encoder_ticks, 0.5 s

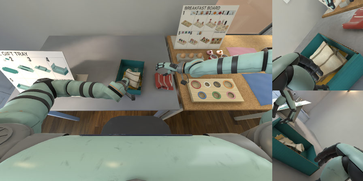R joints 81 71 -112 109 67 16 4, 459 -160 922, 20 36 -91, 46 79 41, 47, tips 13 9 105, 18 69 106, 3 69 106. L joints 50 40 -77 130 46 -110 122, 363 59 888, 9 -1 -100, -98 16 -9, 20, tips 13 -23 105, 18 -56 105, 3 -55 105. Torso joints 296. Base. Head 0 60. Camera 95 -1 1403, 43 0 -90, 0 -100 0
2965,2853,778,3290,2811,2225,2097,47,13,9,105,18,69,106,3,69,106,2622,2500,1177,3525,2572,792,3436,20,13,-23,105,18,-56,105,3,-55,105,296,0,0,2048,2048,2734

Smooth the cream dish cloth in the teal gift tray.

2967,2854,778,3291,2811,2225,2098,47,13,9,105,18,69,106,3,69,106,2646,2503,1175,3514,2584,814,3426,19,13,-25,105,18,-54,105,3,-53,105,296,0,0,2048,2048,2734
